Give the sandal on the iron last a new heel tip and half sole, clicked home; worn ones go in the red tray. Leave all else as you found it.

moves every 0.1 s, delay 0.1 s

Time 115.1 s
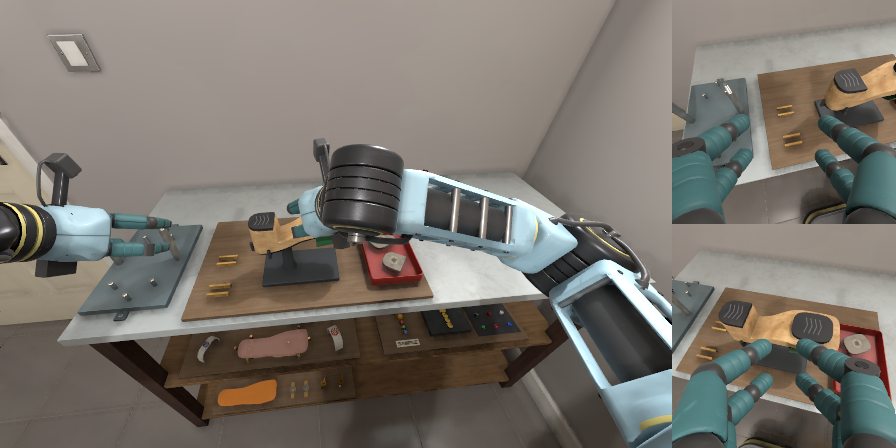C540 R498568335476567570595500532021t519481631i519519631m481519631r481481631e581561306 L424568326508567574599500490061t519538631i519461631m481461631r481539631e375553228

Re508494498 Le500499501
hold
hold
R501499499
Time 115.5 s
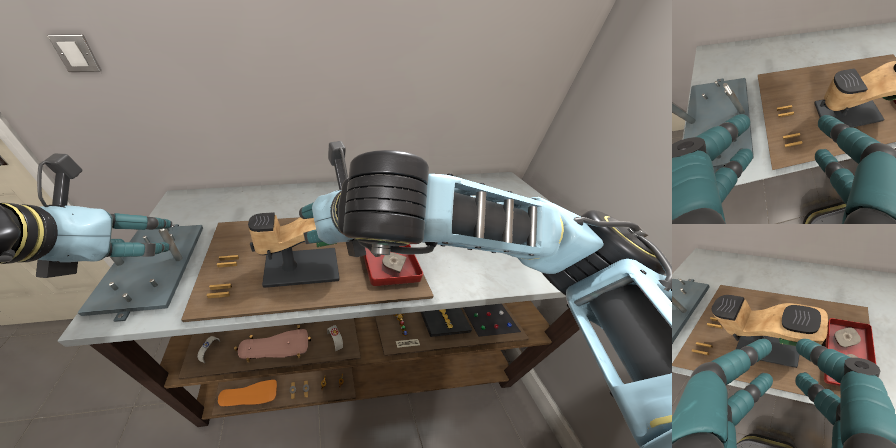C540 R500568334477567570595499531021t519481631i519519631m481519631r481481631e583560306 L424568326508567574599500490061t519538631i519461631m481461631r481539631e375553228

hold
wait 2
R502500499
hold
hold
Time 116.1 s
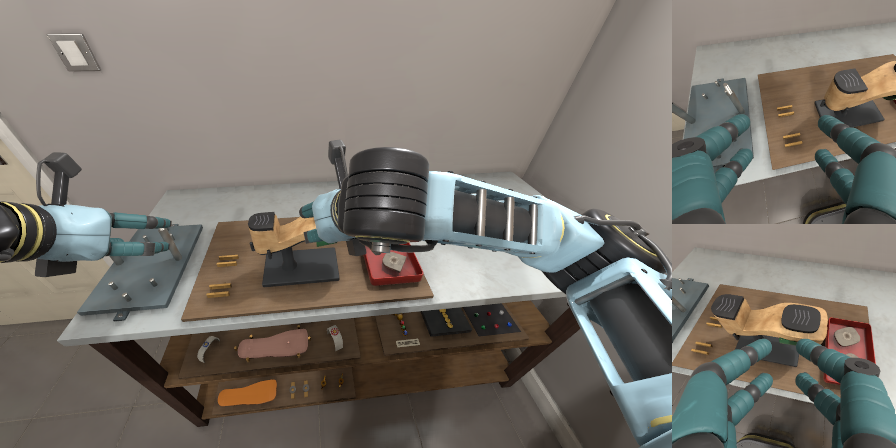C540 R500568334478567570595499531021t519481631i519519631m481519631r481481631e583559306 L424568326508567574599500490061t519538631i519461631m481461631r481539631e375553228

hold
hold
hold
hold
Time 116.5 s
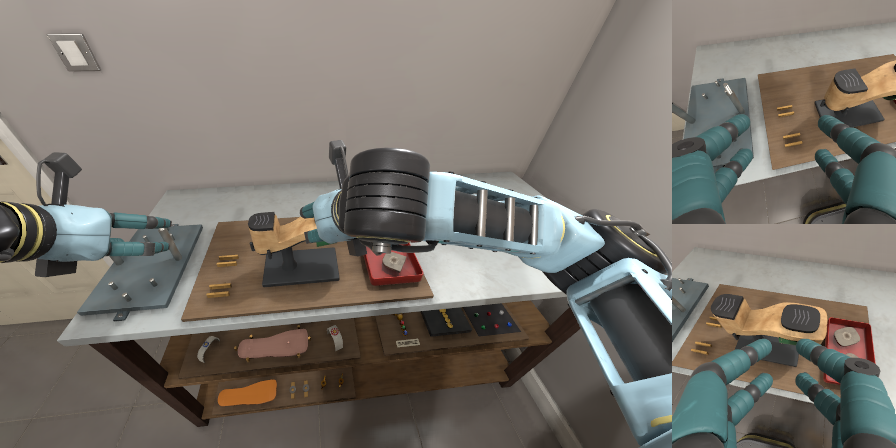C540 R500568334478567570595499531021t519481631i519519631m481519631r481481631e583559306 L424568326508567574599500490061t519538631i519461631m481461631r481539631e375553228

hold
hold
hold
hold
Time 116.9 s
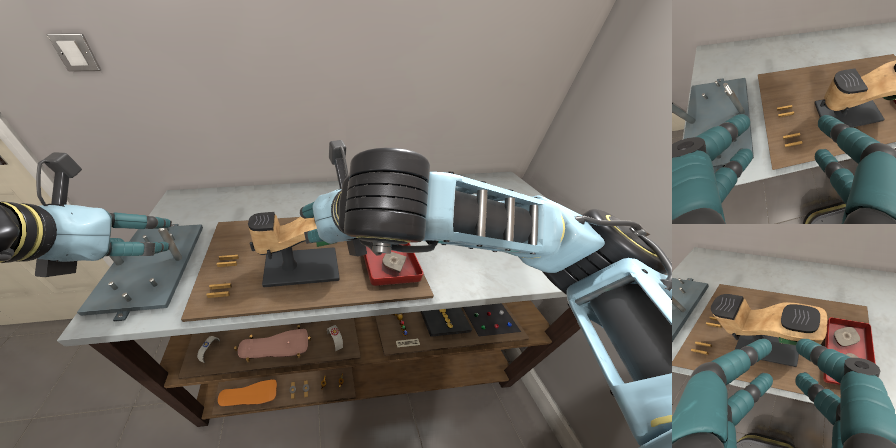C540 R500568334478567570595499531021t519481631i519519631m481519631r481481631e583559306 L424568326508567574599500490061t519538631i519461631m481461631r481539631e375553228

done
